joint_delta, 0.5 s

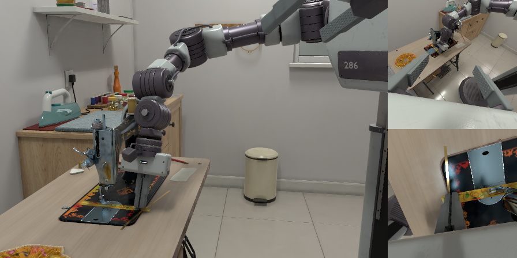R joints 76 44 -101 80 -50 -8 -101, 596 -278 764, 27 14 -95, 70 -71 9, 2. L joints 92 48 -67 92 -65 45 -125, 521 100 1167, -8 -87 -49, -98 15 -9, 104. Torso joints 713. Camera 978 464 1137, -58 -79 -21, -81 59 0

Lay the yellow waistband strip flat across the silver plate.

R499500500503503488504503
